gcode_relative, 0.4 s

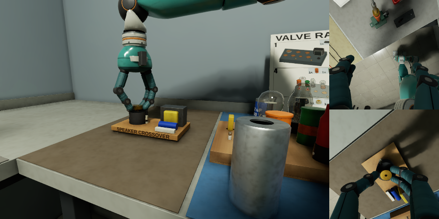R 565 -233 65, 0 1 -100, 4 -100 -1, 24, tips 0 -20 145, 12 21 146, -12 21 146. L 342 360 294, 0 0 -100, 0 -100 0, 126, tips 0 75 145, 12 -74 147, -12 -74 147. Base. Head -34 12. Camera 168 -53 144, 81 -55 -21, -57 -82 0

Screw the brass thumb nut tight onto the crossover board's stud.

T1 G91 G1 X-2.2 Y-1.1 Z0.0 A-0.3 B-0.3 C51.0 S26.7
T1 M100 (thumb) 0.0 -1.7 0.0
T1 M100 (index) 0.0 -1.0 0.1
